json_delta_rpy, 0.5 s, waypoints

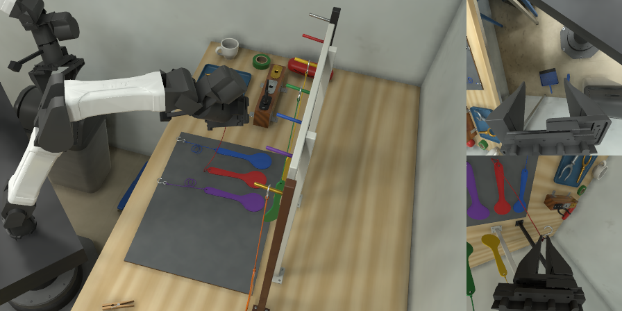R 584 -382 240, 70 19 -69, 41 69 60, 9. L 279 34 111, -1 -38 -92, -62 73 -30, 75. Camera 136 -1046 1080, 37 51 -78, 84 -54 4

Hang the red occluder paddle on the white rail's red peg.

{"right": {"position": {"x": 32.1, "y": -40.4, "z": 94.0}, "rotation": {"roll": 10.0, "pitch": -13.9, "yaw": -13.2}, "grip": 0.00}, "left": {"position": {"x": 0.1, "y": 0.1, "z": 0.0}}}
